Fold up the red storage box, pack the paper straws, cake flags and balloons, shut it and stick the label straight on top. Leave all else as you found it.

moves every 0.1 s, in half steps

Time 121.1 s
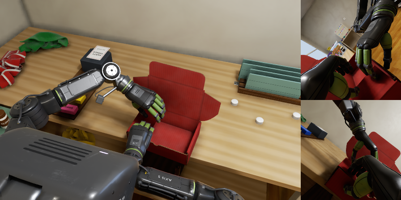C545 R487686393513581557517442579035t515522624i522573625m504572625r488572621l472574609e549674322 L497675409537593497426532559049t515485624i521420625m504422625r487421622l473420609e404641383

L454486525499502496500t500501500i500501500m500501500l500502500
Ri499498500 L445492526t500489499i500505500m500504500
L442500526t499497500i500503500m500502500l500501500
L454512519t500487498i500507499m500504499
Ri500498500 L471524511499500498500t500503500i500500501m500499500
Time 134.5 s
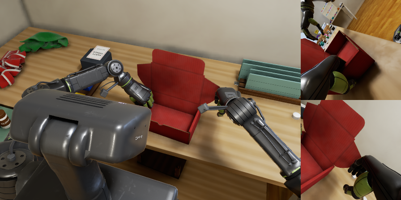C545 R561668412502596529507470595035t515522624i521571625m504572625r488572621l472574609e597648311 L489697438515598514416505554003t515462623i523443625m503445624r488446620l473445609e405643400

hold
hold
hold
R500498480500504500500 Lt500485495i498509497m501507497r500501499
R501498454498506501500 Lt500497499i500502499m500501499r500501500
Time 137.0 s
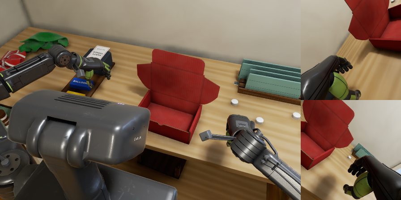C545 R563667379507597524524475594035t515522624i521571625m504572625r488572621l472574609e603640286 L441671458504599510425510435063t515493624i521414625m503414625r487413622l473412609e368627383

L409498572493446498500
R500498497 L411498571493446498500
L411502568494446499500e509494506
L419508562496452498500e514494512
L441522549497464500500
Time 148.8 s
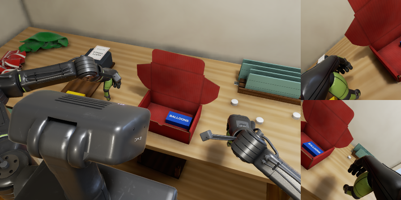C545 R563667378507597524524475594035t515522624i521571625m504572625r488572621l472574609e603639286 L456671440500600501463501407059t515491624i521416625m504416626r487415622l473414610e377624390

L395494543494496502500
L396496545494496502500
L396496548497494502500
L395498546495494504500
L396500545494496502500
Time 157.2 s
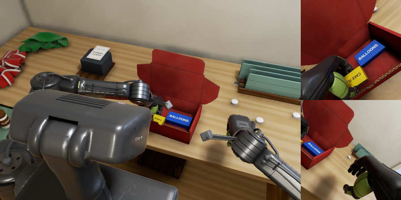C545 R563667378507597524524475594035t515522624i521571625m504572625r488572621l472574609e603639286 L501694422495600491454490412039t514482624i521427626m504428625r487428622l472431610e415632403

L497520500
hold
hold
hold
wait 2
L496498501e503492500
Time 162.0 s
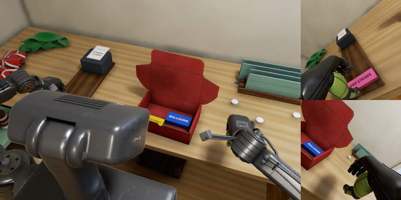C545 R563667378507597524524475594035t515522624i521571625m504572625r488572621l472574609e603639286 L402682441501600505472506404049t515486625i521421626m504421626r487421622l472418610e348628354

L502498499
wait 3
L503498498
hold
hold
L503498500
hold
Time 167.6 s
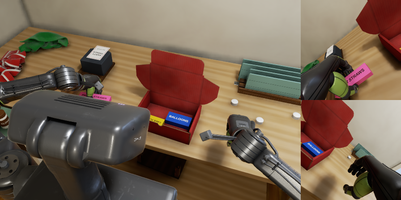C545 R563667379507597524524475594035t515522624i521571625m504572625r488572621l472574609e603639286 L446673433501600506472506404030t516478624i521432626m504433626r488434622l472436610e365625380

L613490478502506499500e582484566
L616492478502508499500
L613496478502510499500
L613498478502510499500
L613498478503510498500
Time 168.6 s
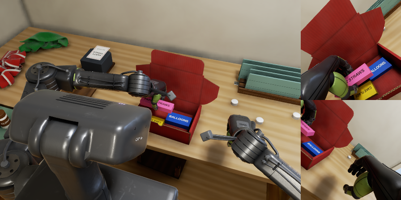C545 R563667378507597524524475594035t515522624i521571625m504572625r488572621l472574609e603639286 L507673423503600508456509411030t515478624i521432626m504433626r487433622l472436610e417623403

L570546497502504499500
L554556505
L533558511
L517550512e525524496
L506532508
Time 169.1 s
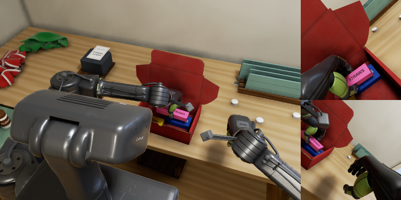C545 R563667378507597524525475594035t515522624i521571625m504572625r488572621l472574609e603639286 L521687425503600509455509411030t515478624i521432626m504433626r487433622l472436610e431631403

L501518502
hold
L497502500
L497498500
hold
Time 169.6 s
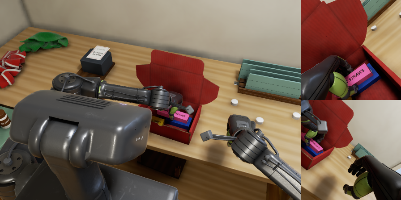C545 R563667378507597524524475594035t515522624i521571625m504572625r488572621l472574609e603639286 L521690426504600509455510411030t515478624i521432626m504433626r487433622l472436610e431633403

hold
hold
L496496498t500488498i501505499m500504498r500502499
L494496499
hold
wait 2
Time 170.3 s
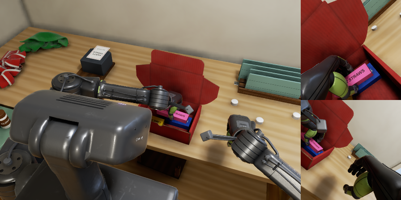C545 R563667378507597524524475594035t515522624i521571625m504572625r488572621l472574609e603639286 L521690426504600509455510411030t515478624i522433626m504433625r487433621l472436610e431633403

R496492505501504512500 Lt500494499i500503499m500502499r500501500
R492486513504508522500 L498494497t500500499i499500500m500501500r500501500
R488480524507512537500 L498482497t500502500i500498500m500498500r500498500l500498500
R485476534509518548500 L495468496t500504500i500495500m500496500r500495500l500495500
R483474535509520556500 L482448489500498500500t500505500i500492500m500492500r500492500l500489500
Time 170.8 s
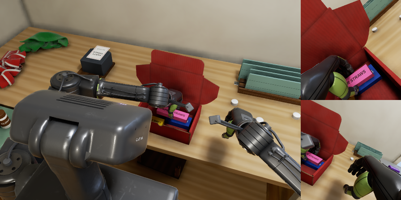C545 R560663385480593530542481589035t515522624i521571625m504572625r488572621l472574609e603640287 L520685425504600509455510411037t515482624i521429626m504430625r487429621l472432610e430631403

R483472535509520558500 L466432481498496497500t500502500i500494500m500494500l500489500
R483472535510520557500 L452430483491494484500l500492500e438468504
R482474536510522557500e499512508 L440436493484488472500t500498500e414484502
R482476536510522557500 L434448509476482461500r500499500e398510496
R480476537510520557500 L437456522469478451500e392522486
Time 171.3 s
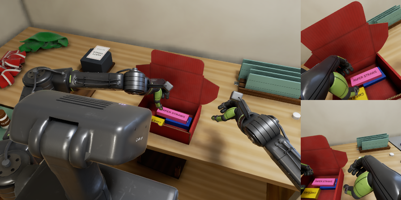C545 R554655395442568545564504577035t515522624i521571625m504572625r488572621l472574609e602644290 L508669423527596497467506406042t515482624i521424626m504425625r487424621l472422610e411627403

R480478537509520558500 L436460528468476447500
R482476536510520557500 L437460529468476447500
R479478533509520556500 L437462527468476447500
R480480530508520554500 L437462527467474445500
R484484525507516542500 L439464525467474445500
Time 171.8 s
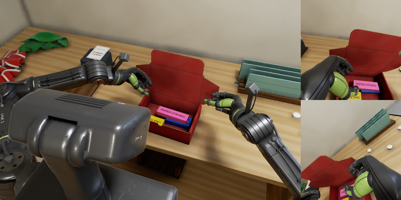C545 R549649406427529561568533566035t515522624i521571625m504572625r488572621l472574609e599652295 L493658430573567484490487401042t515482624i521424626m504425625r487424621l472422610e384635394

R489488518505512531500 L439464525467476445500
R494492509504506515500 L442464523468476447500e437508455
L444466522470476450500
L456474515477482460500
L470480510483488470500
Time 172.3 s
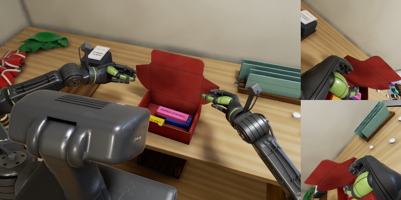C545 R548647408427521565567538564035t515522624i521571625m504572625r488572621l472574609e598656298 L480648436596525489498464407042t515482624i521424626m504425625r487424621l472422610e368638382

L486488505491494484500i500501500
hold
hold
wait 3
L500500497
R498498497 L502500496
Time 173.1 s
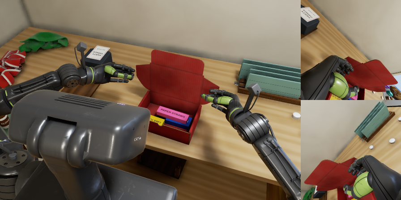C545 R548647408427521565567538564035t515522624i521571625m504572625r488572621l472574609e598656298 L479647437597520490498462407042t515482624i521425626m504425625r487424621l472422610e366638381

hold
hold
hold
Lt505498501i500496500m500499500
Lt529484498i501477498m500487503r500495501l500499499
Lt549462486i503458491m500461501r499480501l497490498
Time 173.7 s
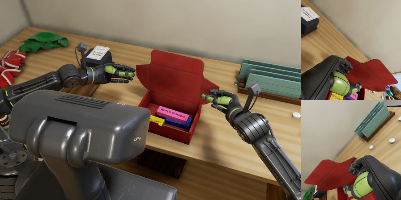C545 R547647408427521565567538564035t515522624i521571625m504572625r488572621l472574609e598656298 L480648437597521490498462407045t534473625i522410625m504416627r487421622l472421609e367638381

Lt546444468i504445478m500441489r498460495l493476493
Lt518437457i504460477m501442476r496445481l490465483
Lt491449462i502480485m501464478l491467478
Lt486472479i501493493l495481485
Lt490489493i501494494m500494494r499490491l498492492
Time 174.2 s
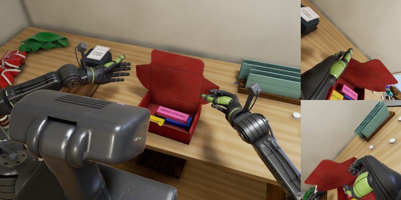C545 R547647408427521565567538564035t515522624i521571625m504572625r488572621l472574609e598656298 L480648437597521490498462407028t560398575i526360601m504349604r483361604l461379587e367638381

Lt495497499r499493493l499497497
Rt505502500i500505500m500501500 Lt496499501
Rt529516498i501523499m499513503r500505501l500501500 Lt498499500
Rt548536485i503545492m499541502r499522502l497509499
Rt546554469i505560476m500558492r497543496l494522495
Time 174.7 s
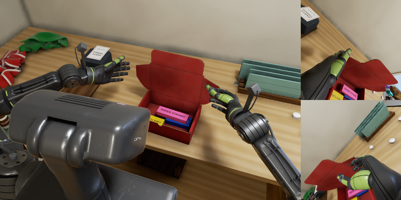C545 R547647408427521565567538564044t556545617i523607622m503601629r487588624l470580609e598656298 L480648437597521490498462407029t556396575i527357597m504347602r482355598l460377585e367638381

Rt519560457i504545474m501558478r496555483l491535487 Lt501500500
Rt493548463i502521483m501535480r497543480l492532483
Rt486526480i501506494l495521486 Lt501500500
Rt489511492i501504495m500508493r499510491l498510491 Lt499500500
Rt494504498m500506495r499507493l499505495
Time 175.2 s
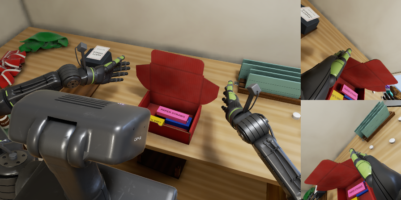C545 R547647408427521565567538564027t558602575i526640601m504650605r483641602l461619590e598656298 L480648437597521490498462407029t556396575i527357597m504347602r482355598l460377585e367638381

R504498509i500503496m500505495l499503497 L506498508t499500500
R509498528t498501501l499503496 L516498525
R516498555498500501500 L531498552497500500500
R528498581r500500499e485502566 L546498575
R525498591t500500499i501503496e481498574 L556500578
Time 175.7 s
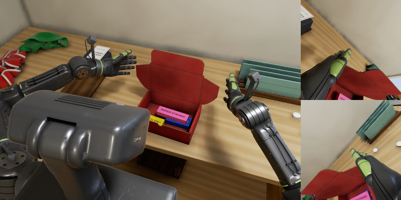C545 R552648422426521564567539564028t555604575i526640601m504653602r482645598l460621588e595657307 L487648450597520489498461408029t556396575i527357597m504347602r482355598l460377585e375640388

R509498583t500500499r500500499 L557500563
R486496558500502500500 L553496531498498501500
R465496526500504500500 L544494492500496500500e533494518
R449496498500510500500r500500501 L534496462501490502500
R443498477499514498500 L523498443501484502500
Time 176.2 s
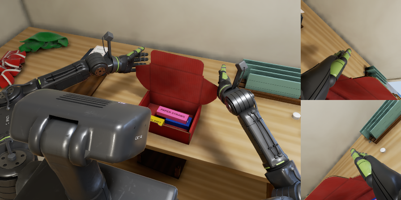C545 R545648432430522568570539560028t555604574i527640601m504653602r482645597l460621587e589659320 L499648452597522494503461408029t556396575i527357597m504347602r482355598l460376584e387640395

R442498476497520500500l500502498 L522498439498480501500l500499499
R434496489495526504500l500502498 L535496444494476502500
R436498508493530508500l500502497 L551496457490472500500
R447498527492526509500l500501498e445504571 L558498477487474500500l500502502
R448502521499518506500i500503497l499499500e454506552 L554502475495482496500
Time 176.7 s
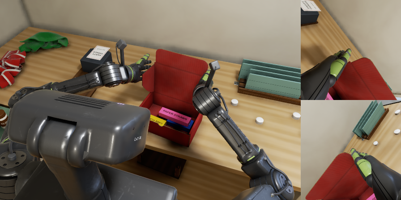C545 R533648432445525580580543542028t555604574i527640601m504653602r482645598l461625583e579663332 L508648443596524513523457413029t556396575i527357597m504347602r482355598l460375582e396644397

R453510497512510499500i500503496l499499501e470522517 L531512467508490494500l500502502
R461518471524504495500l498500498 L503520453520496487500l500503504e500566480
R463524453531496492500i500503496l497499499e487568452 L489522441528502481500t501500500l499504504e480596460
R467528445534492489500l496498500e485580434 L482528436531508482500l499505505e471608444
R471532444532490489500i500503496l496498500e489570426 L482532439529512486500t499500501l499505505e469600435
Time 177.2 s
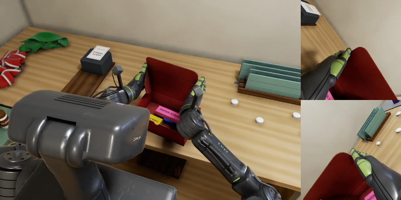C545 R524652423449511585585524548029t556604574i526642599m504653602r482645598l462626582e575675326 L507652431597510520522476406029t557396573i527357597m504347602r484353595l461376584e395662391

R474534445526486488500i500500499l495498500e492560422 L481534442526516491500t498500502r498503503l498504504e464582432
R478538447519480488500i500499500r500501499l495499499e503542420 L479540446520520497500l498503503e458562434
R484540452509474486500i500502497r500501498l495499499e526510428 L478540454518524507500t497501503r498503503l499503503e449528451
R492536459502470479500l496500498e549476441 L478536464518530514500r498503504
R499534466497468472500r499501499l497500497e561450452 L480532473520534523500t497501504l500502503
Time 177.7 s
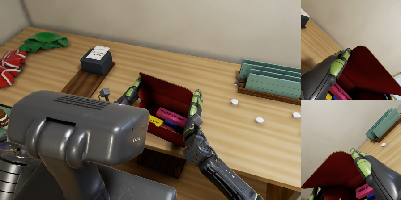C545 R521660412436512576577505563028t556604574i527641600m504653602r483646596l458625583e581680308 L500660420599510506506494400028t556395572i527357597m504347602r482355597l460379586e383672378

R505530469493466468500t502499500i500503496r500499501l498501496 L480530480520536530500r499502503
R506530471488464464500t502499501i499503496r500498502l501502497 L481528484521538534500r500501501
R507530472489462461500t502499502i499503495l503501499 L481530484522538536500r501499498l500498498
R506530475489462458500i499503495 L481530484525538536500t499503505
R506532478491466457500t498499503i500502495l501501499 L484532485527536537500t499503507l501498497
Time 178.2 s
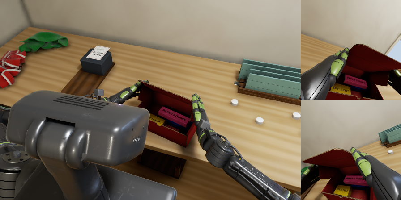C545 R524669402426543551551487585028t557605572i526644597m504653602r483645597l460623585e596660300 L492669417589542480473513405025t550392570i527357597m504347602r482356598l460378586e370649381

R506534481493470453500i500503495l500501499 L488534487531534539500t502505508
R505536484495470449500t499498504l500501498 L489536486534532539500t504506509
R504536485495470449500t502497504i500499501 L492536486536532538500t506507509
R501536484496470448500t503497505i500498503 L492538483539534539500t511508509
R499536486497472445500t506496505i500498503l500501499 L494538485540532540500t514509508
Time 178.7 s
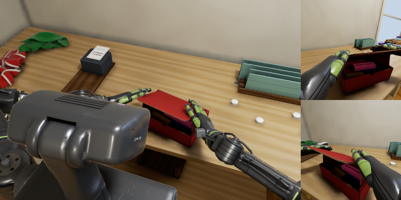C545 R528678398438570536524474593029t553605575i526644595m504653602r482645597l460623586e601646300 L486678415568570478447526419028t548395576i527356597m504347602r482356597l460378585e371630385

R510534487497478445500t504497503l500501499 L486536501541524539500t511507505
R513534490501480447500e502468523 L488534501542520536500t512507502e523456518
R515536494505484446500t504498501l501500499e500480523 L486534505543516535500e521476514
R518538497508488447500t502500499l500501498 L489538508545512531500t506502498e516502511
R516540501512492449500t500501498 L491544512546510525500t506503499
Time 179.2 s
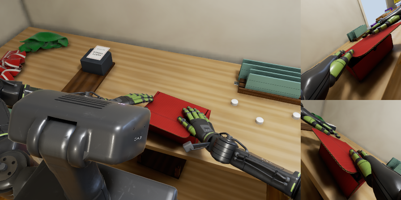C545 R534690396478592531491466594032t558602577i526644596m504653602r482645597l460622586e601639305 L481690418538592504425534443035t562402578i527357597m504347602r482356597l460378585e376622389

R515538504515494459500t498502497l500501499 L494540512540506517500t504501499
R511532504513496470500t498502498l500502498 L496532511533502511500t502500499
R507520502510498480500 L499520508522502506500t500499499
Rl499502498 Lt499499499
L500502500t499499499
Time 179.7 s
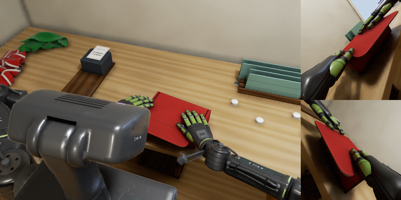C545 R536696397496592539481461590029t556604575i526643596m504653602r482645597l460624584e599644307 L480696421532592522421539453035t565401576i527357597m504347602r482356597l460378585e376630389

Rl500500499 Lt497498499
Rl500499501 Lt496497499
R498498501 Lt495497499
R499498506l500499501 Lt492496500
R501498514501500502500 L499494498t494497500
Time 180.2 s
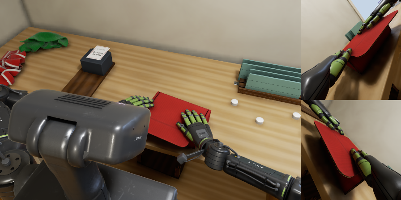C545 R536696398495592539481461590029t556604574i526643596m504653602r482645597l460623585e599644308 L480697421532592522421539453030t557397574i527356596m504347602r482356597l460378585e376631389

R501496524 L496488498
R501498539502500503500 L485476496t499500500
R501500559504498505500 L472460493500498500500t501501500
R501502564504498505500 L478446491502494499500t501500500
R501500562505498504500 L500434490504486495500
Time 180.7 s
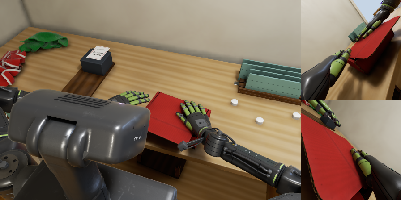C545 R536697412491591541481459589029t556604574i526644596m504653602r482645597l460623585e597646315 L476687420532592524423540451030t556396574i527357597m504347602r482356597l460378585e371626386

R501500549e486500535 L533428491504474492500t499500500e522482516
R502500533502500503500 L566422491507466490500e562482543
R501498524 L584418490509460488500e597482560
R503498520501500502500 L592416489509458488500e621478562
R500500517 L578430492507464490500e620478548
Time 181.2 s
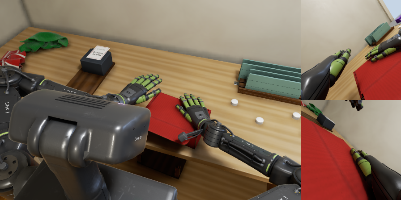C545 R537697421489590542482457588029t556604574i526644596m504653602r482645597l460623585e594646322 L495666419530586540447550432030t555396574i527357597m504347602r482356597l460378585e390621397

R500500513501500502500 L560446493507472492500e598482532
R499498508 L534464495506482495500e566484515
L512484499503492498500e531492505
Le506500501
L497498500
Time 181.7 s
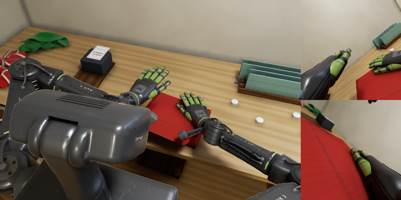C545 R537697423489590542482456588029t556604574i526644596m504653602r482645597l460623585e593646323 L501660419528584546457554428030t555396574i527357597m504347602r482356597l460378585e405617401

hold
hold
hold
R499498498
L496500498
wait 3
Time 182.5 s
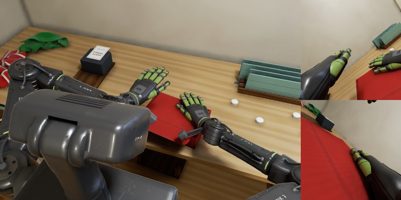C545 R537697423489590542482456588029t556604574i526644596m504653602r482645597l460623585e593646323 L501660419528584546456554428030t555396574i527357597m504347602r482356597l460378585e404618401

Rm500488512r502487513l503495506
Rm500484515r503484514l504496505
Rm500483514r503484513l504496505
Rm500487508r502485509l503495505
Rm500491505r501489506l501495505
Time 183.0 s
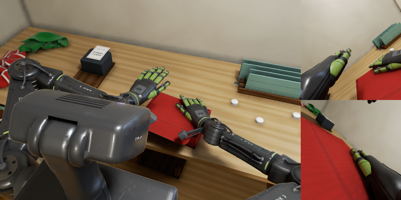C545 R537697423489590542482456588019t556604574i526644596m504632619r486622615l465616593e593646323 L501660419528584546456554428030t555396574i527357597m504347602r482356597l460378585e404618401

Rm500492503l501495505
Rm500492503l501495505
Rm499491503l501495504
Rm499490503
Rm500489503
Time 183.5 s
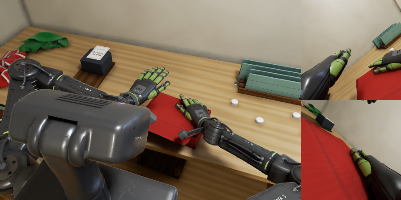C545 R537697423489590542482456588014t556604574i526644596m503622622r486618617l466607600e593646323 L501660419528584546456554428030t555396574i527357597m504347602r482356597l460378585e404618401

Rm501488503
Rm501488503
Rm502492502 Lt501500500
Rm502498501 Lt514509503i499502502m500501501
Rm503506499 Lt529536517i497506506m500504503r501502502
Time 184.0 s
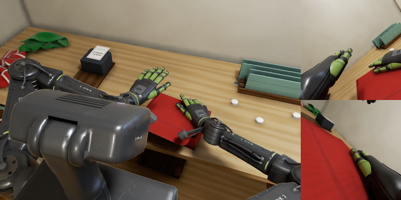C545 R537697423489590542482456588010t556604574i526644596m504614624r486618617l466607600e593646323 L501660419528584546456554428034t563401577i526358598m504347602r482356597l460378585e404618401

Rm502510498 Lt522570532i495510508m500514506r503504503l503500501
Rm501511497 Lt488595537i495511507m500519505r504510505l507500502
Rm499510496 Lt443599519i497507504m500513501r504509504l508498499
Rm498502499 Lt440570501i499503502m500505499r502505502
Rm498496501 Lt459538490m500503500r501504501l502498498
